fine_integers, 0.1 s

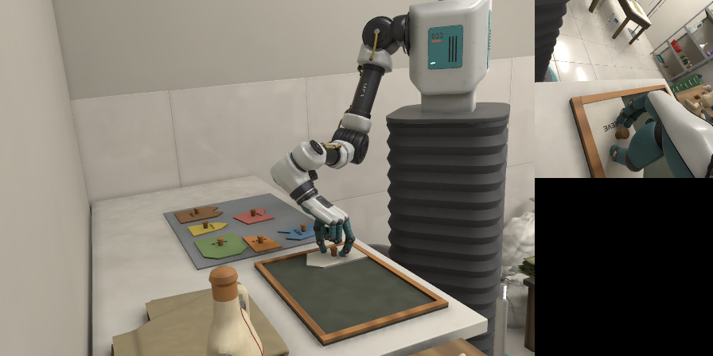R 431 -205 25, 8 4 -100, 3 100 4, 34, tips 15 20 124, 24 69 126, 7 70 126, -10 41 63, -21 38 58. Base. Camera 1411 165 483, -85 -47 -25, -46 88 -8
43064,-20474,2545,467,30574,643,3431,1472,1981,12364,2353,6871,12579,657,6954,12557,-967,4103,6321,-2149,3844,5751,0,0,0

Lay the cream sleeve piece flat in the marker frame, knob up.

43047,-20472,2596,466,30574,663,3707,1489,1664,12392,2353,6881,12581,658,6873,12558,-968,4102,6479,-2049,3844,5951,9,-1,0
